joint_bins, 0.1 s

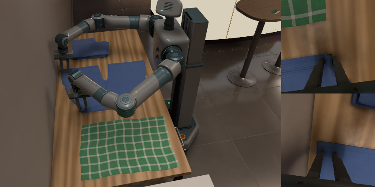R joints 89 22 -89 68 -95 86 -44, 766 -154 817, 10 1 -99, -99 0 -10, 27. L joints 82 41 -78 92 84 -97 -41, 655 261 815, 0 0 -100, 100 -1 0, 28. Torso joints 562. Base. Camera 529 1399 1972, -15 -71 -68, -98 20 0

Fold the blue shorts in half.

128 128 128 128 128 128 128 54 128 128 128 128 128 128 128 55 128 128 128 128
